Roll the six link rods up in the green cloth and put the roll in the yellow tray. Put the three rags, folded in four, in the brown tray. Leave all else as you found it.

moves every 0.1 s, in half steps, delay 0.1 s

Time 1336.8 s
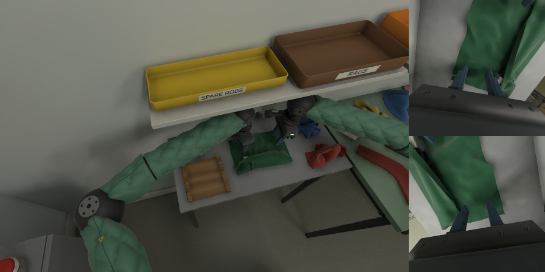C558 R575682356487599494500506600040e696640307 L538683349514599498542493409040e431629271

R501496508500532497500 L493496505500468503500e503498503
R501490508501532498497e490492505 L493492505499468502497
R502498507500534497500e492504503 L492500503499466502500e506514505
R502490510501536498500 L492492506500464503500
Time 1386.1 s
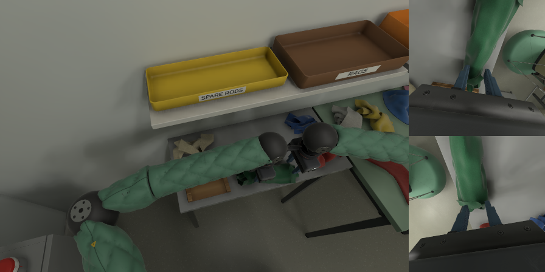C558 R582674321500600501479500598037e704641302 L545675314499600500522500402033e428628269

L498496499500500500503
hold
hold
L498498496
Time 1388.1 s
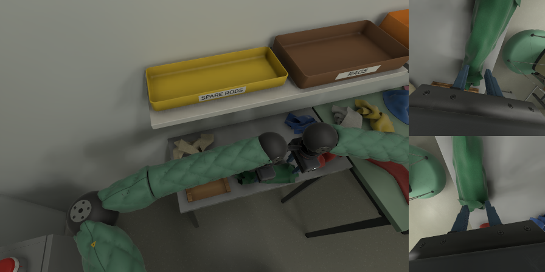C558 R582675321500600500479500598037e704641302 L545675313499600500521500402036e428628269

R491498495500502500500 L496498502501502498500
R490498494500504500535 L496498502501504498512
R489498491500504500500 L496498502
R489498491500504500512 L496498502500504500510
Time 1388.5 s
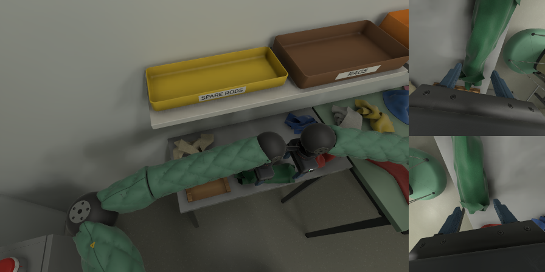C558 R580675320500600500481500598073e702642303 L545675314500600500519500402067e428628269

R490498494500504500500 L495498503500504500500
R490500494500502500513 L496498502500504500510
R492500493500502500500 L497498500
R494500495 L497500500500502500500
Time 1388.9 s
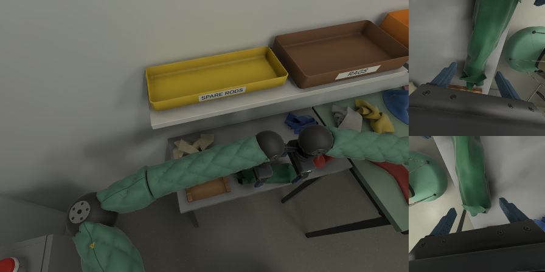C558 R578675319500600500483500599098e701642304 L544675315500600500517500401087e428629269

R497502497 L498502499
R497506497 L498504499
R498510499 L498508499
R498512499 L498514499
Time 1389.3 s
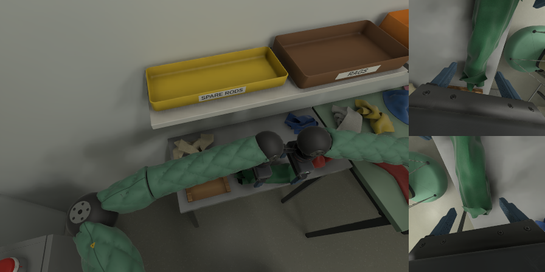C558 R578677319500600500484500599098e700643304 L544676315500600500516500401087e428629269

R500516497 L500518497
R500520497 L500518497
R500520497 L500518497
R498520499 L498520499
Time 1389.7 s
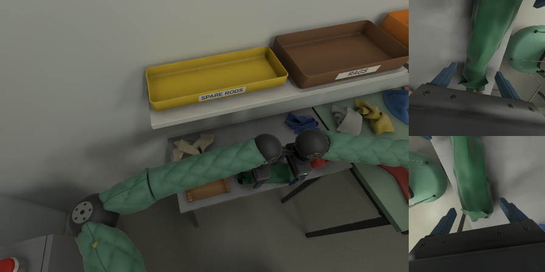C558 R578681319500600500484500599098e701645303 L544681315500600500516500401087e428632268

R498518499 L498520499
R497518497 L498518499
R498512496 L500512497
R500508497 L500508497
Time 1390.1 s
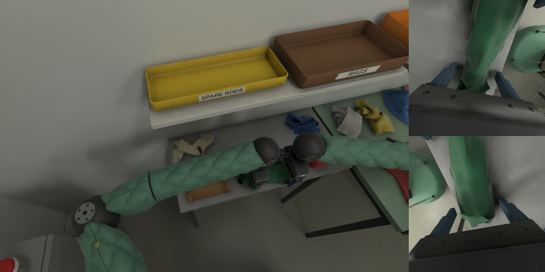C558 R578685319500600500484500599098e701647303 L544685315500600500516500401087e427634268

R498504499
R498500499 L497500497
hold
hold
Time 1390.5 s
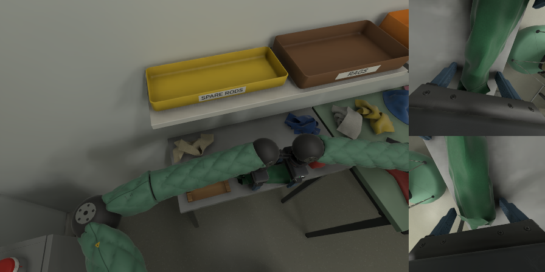C558 R578686319500600500484500599098e701648303 L544686315500600500516500401087e427635268

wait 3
R498498499500500500497 L498498499501500498497
L498498499501500498496
R499496502
R497496503500500500497 L500496500500500500497
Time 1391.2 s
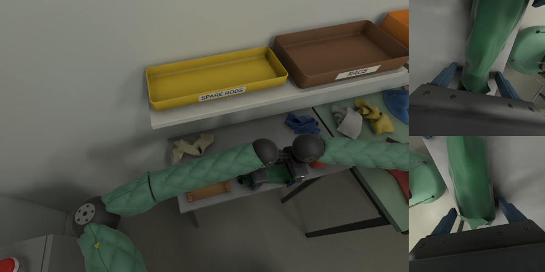C558 R578686319500600500484500599095e701648303 L544686315500600500516500401083e427635268

R497496503
R497498503501500498497 L498498499500500500497
hold
R499498502500500500497 L498498499500500500497
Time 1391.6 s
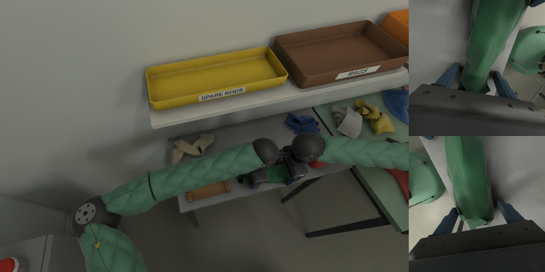C558 R577686320500600500484500599089e700648303 L544686315500600500516500401077e427635268

R499496502
R497496503500500500497 L500496500500500500497
hold
R498498499500500500497 L500498497500500500497
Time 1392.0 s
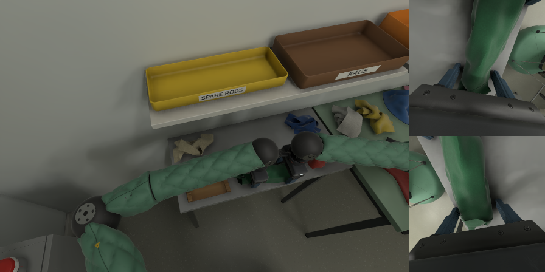C558 R577686321500600500484500599083e700648303 L544686316500600500516500401071e427635268

hold
R498496499500500500497 L500498497500500500497
R498496499 L498496499
R498496499500500500497 L498496499500500500497
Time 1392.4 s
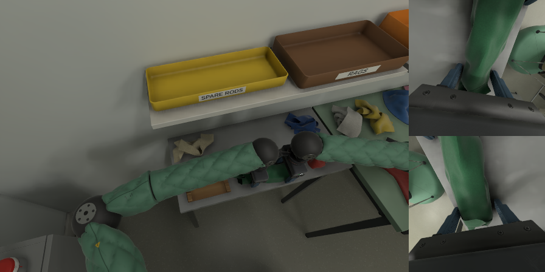C558 R577686321500600500484500599077e700648303 L544686316500600500516500401065e427635268

hold
R498498499501500498497 L500498497500500500497
hold
R498498499500500500497 L498498499501500498497
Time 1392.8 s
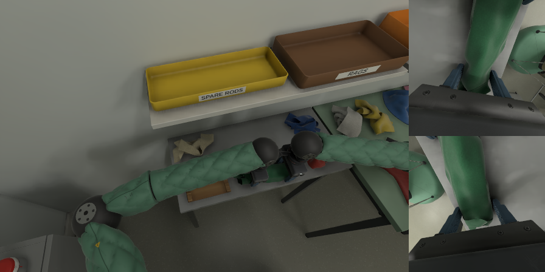C558 R577686321500600500484500599071e700648303 L544686316500600500516500401059e428635268

R500496497
R500496497500500500497 L498496499500500500500
hold
R498498499500500500497
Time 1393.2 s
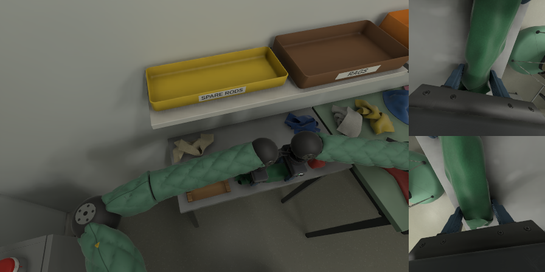C558 R577686321500600500484500599065e700648303 L544686316500600500516500401056e427635268

hold
R498496499500500500497
hold
R500496497500500500497
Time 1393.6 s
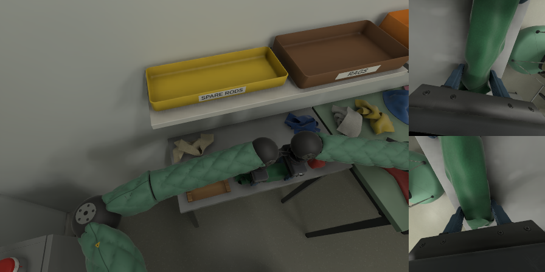C558 R577686321500600500484500599059e700648303 L544686316500600500516500401056e427635268

hold
hold
R497498497501500498497 L500498497500500500497
L500498497500500500509
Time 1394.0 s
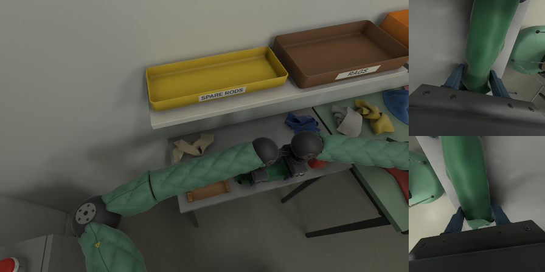C558 R577686321500600500484500599053e700648303 L544686316500600500516500401056e427635268

hold
hold
R500496500502500501497 L498496499500500500497
R500496500502500501496
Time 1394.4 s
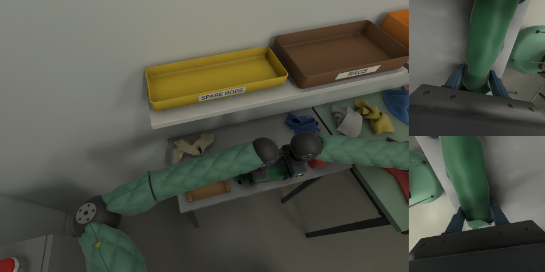C558 R577686321501600500484500599053e700648303 L544686316500600500516500401055e428635268

hold
R497498497500500500503
L498498499501500498497
R498498499500500500497
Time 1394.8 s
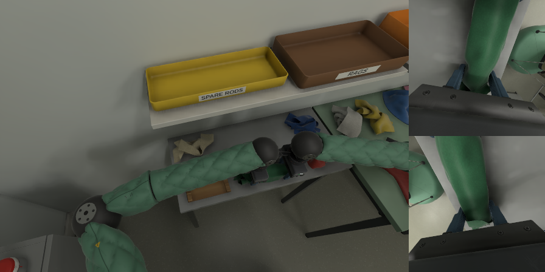C558 R577686321500600500484500599053e700648303 L544686316500600500516500401049e427635268

hold
hold
hold
hold
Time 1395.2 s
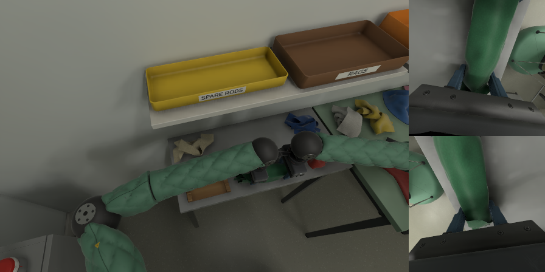C558 R577686321500600500484500599050e700648303 L544686316500600500516500401049e427635268

R498496499500500500497 L500498497500500500497
L500498497500500500509
hold
hold
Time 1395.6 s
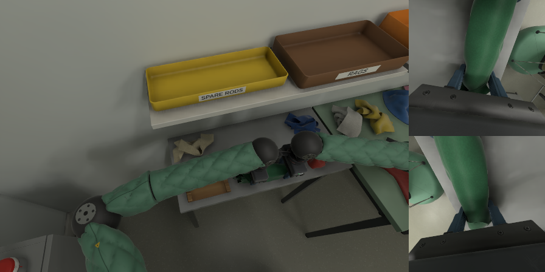C558 R577686321500600500484500599047e700648303 L544686316500600500516500401049e427635268

hold
hold
L498496499500500500497
L498496499500500500496
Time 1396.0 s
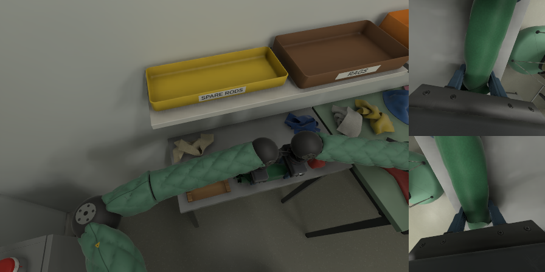C558 R577686321500600500484500599047e700648303 L544686316500600500516500401047e427635268

hold
hold
R500498497500500500497 L497498497500500500497
R498498499500500500509
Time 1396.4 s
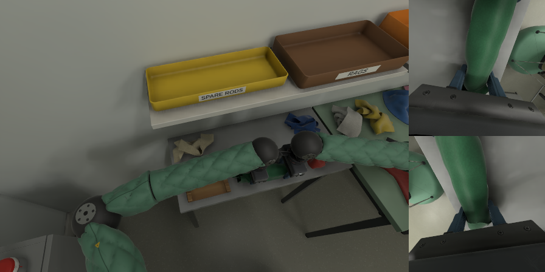C558 R577686321500600500484500599047e700648303 L544686316500600500516500401042e427635268

L500498497
R498496499500500500490
R500496497500500500497
hold
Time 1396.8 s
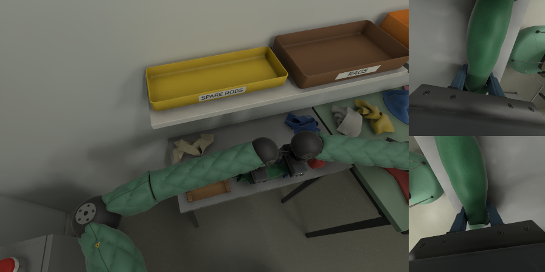C558 R577686321500600500484500599037e700648303 L544686316500600500516500401042e427635268

R498498499500500500504
hold
hold
hold
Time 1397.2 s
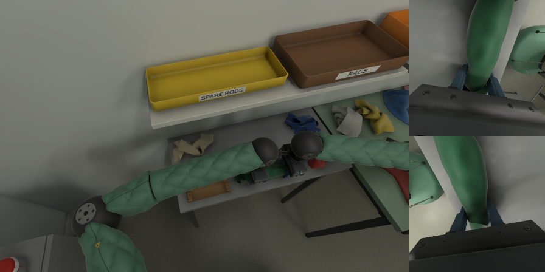C558 R577686322499600500484500599041e700648303 L544686316500600500516500401042e427635268

hold
hold
hold
hold
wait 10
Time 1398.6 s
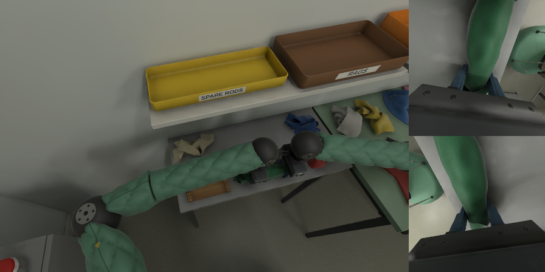C558 R577686322499600500484500599041e700648303 L544686316500600500516500401042e427635268

hold
hold
hold
hold
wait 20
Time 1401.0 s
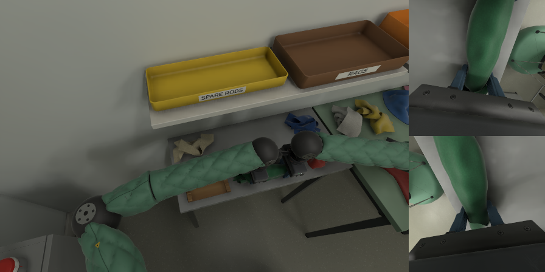C558 R577686322499600500484500599041e700648303 L544686316500600500516500401042e427635268

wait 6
R498496499501500498497 L498498499500500500497
R498496499501500498496 L498498499500500500496
hold
hold
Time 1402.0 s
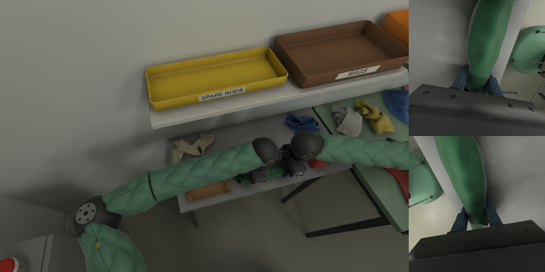C558 R577686322500600501484499599038e700648303 L544686316500600500516500401038e427635268

R500498497500500500497 L498496499500500500497
hold
R497498497500500500497 L498498499500500500497
L500498497
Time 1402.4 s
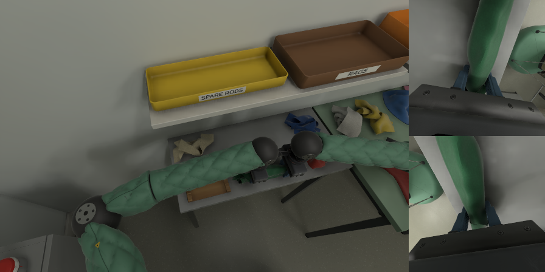C558 R577686322500600501484499599034e700648303 L544686316500600500516500401033e427635268

hold
hold
hold
hold
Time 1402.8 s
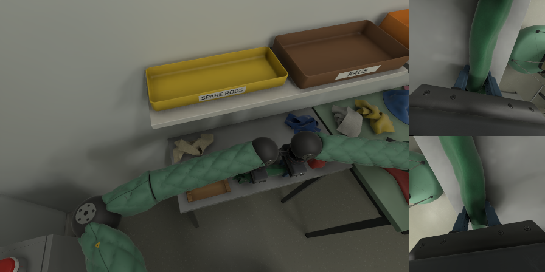C558 R577686322500600501484500599034e700648303 L543686316500600500516500401034e427635268

hold
hold
hold
R500496497
